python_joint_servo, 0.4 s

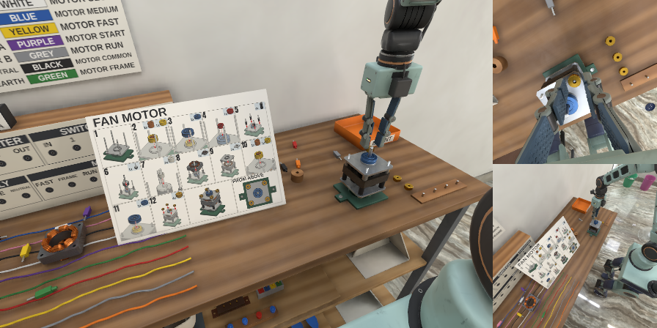R joints 29 26 0 107 0 47 164, 440 -225 145, 0 0 -100, -23 -97 0, 26. Torso joints 405. Base. Camera 16 244 489, 77 -24 -59, -33 -94 -6
arm.servo_j([0.503, 0.452, 0.000, 1.869, 0.004, 0.819, 2.868])
arm.gripper.move(0.026)
torso.move(0.405)
base.move(0.000, 0.000, 0.000)

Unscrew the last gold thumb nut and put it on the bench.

arm.servo_j([0.450, 0.476, -0.058, 1.876, 0.032, 0.793, 2.891])
arm.gripper.move(0.007)
